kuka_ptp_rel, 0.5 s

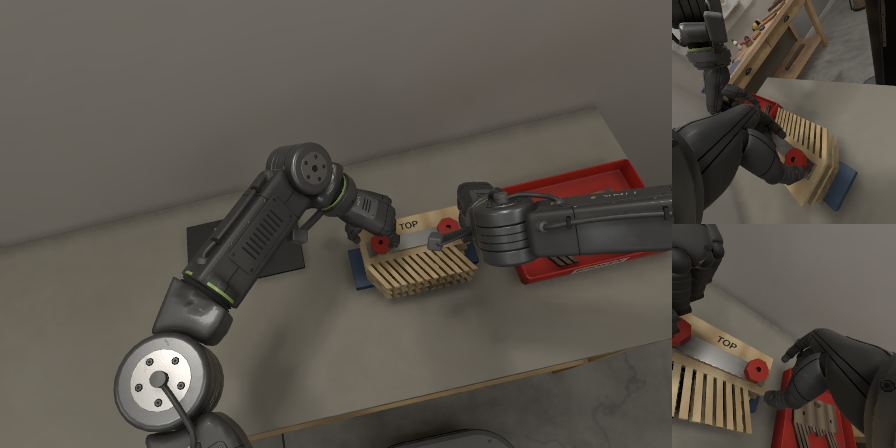R joints 124 23 -125 109 74 -64 101, 542 -78 163, 1 0 -100, 98 -22 0, 30, tips 12 10 104, 13 68 105, 6 37 62, -8 34 54, -18 33 49. L joints 99 28 -101 70 136 -76 -77, 543 71 163, 0 0 -100, 40 92 0, 29, tips 13 -10 105, 13 -68 105, 5 -37 62, -8 -34 53, -19 -33 48. Torso joints 672. Base. Camera 268 114 814, 44 2 -90, -19 -97 -11

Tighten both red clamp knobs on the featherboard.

R: PTP_REL {A1 6.12, A2 17.50, A3 -1.04, A4 11.07, A5 2.09, A6 8.99, A7 -25.62}
R: GRIP(32.4)
R: SET_thumb({thumb_x 0.3, thumb_y -1.7, thumb_z 0.0})
R: SET_index({index_x -0.8, index_y 2.3, index_z 0.0})
R: SET_ring({ring_x 0.0, ring_y -0.1, ring_z 0.9})
L: PTP_REL {A1 8.99, A2 16.60, A3 -4.71, A4 22.57, A5 -5.54, A6 13.36, A7 23.50}
L: GRIP(32.8)
L: SET_thumb({thumb_x -1.5, thumb_y 1.9, thumb_z 0.0})
L: SET_index({index_x -0.4, index_y -2.6, index_z 0.0})
L: SET_ring({ring_x 0.1, ring_y 0.0, ring_z 1.4})
L: SET_little({little_x 0.6, little_y 0.1, little_z 1.9})
SET_torso({t1 0.9})
